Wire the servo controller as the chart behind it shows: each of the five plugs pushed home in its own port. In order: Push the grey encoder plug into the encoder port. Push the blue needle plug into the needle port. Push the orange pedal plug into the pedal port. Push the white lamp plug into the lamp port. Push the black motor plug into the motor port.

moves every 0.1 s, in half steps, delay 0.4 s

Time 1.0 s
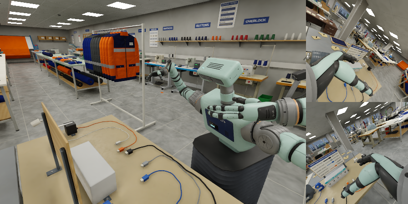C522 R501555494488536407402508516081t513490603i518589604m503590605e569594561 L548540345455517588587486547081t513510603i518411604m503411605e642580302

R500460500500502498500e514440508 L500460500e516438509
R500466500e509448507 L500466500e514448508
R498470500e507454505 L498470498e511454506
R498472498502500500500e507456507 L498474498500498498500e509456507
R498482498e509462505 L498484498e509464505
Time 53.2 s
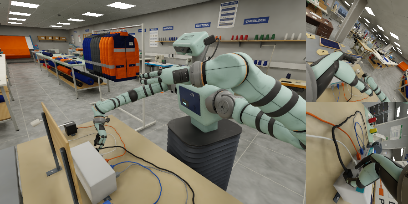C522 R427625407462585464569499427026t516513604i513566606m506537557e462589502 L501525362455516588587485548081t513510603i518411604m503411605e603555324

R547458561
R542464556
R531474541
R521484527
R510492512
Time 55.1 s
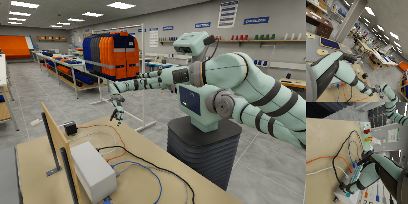C522 R446605431463585464569499427047t513499604i513580605m505536562e464577531 L501525362455516588587485548081t513510603i518411604m503411605e603555324

done
